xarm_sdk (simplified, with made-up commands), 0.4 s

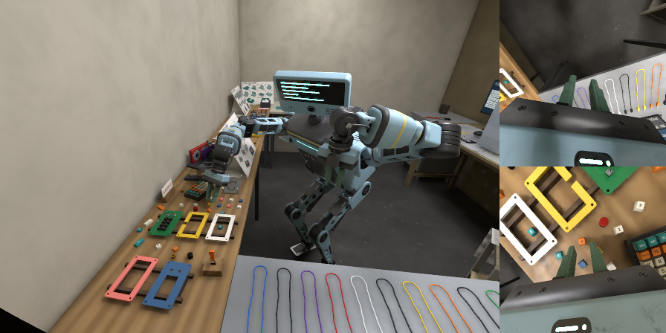R 733 -2 58, 41 18 -89, 40 -92 0, 26. L 433 383 252, -1 0 -100, -34 94 0, 26. Base. Camera 982 806 645, -43 -78 -46, -87 49 -1
right.set_servo_cartesian([733.2, -1.9, 58.0, 179.9, -26.8, 23.6])
right.set_gripper_position(201)
left.set_servo_cartesian([433.4, 382.9, 251.7, 179.7, -0.7, -159.9])
left.set_gripper_position(199)
base.move(0.0, 0.0, 0.0)

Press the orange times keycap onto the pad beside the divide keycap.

right.set_servo_cartesian([741.4, 3.8, 44.9, 179.9, -26.8, 22.7])
left.set_servo_cartesian([433.4, 382.9, 251.6, 179.8, -0.7, -159.9])
base.move(-0.2, -0.2, 0.0)
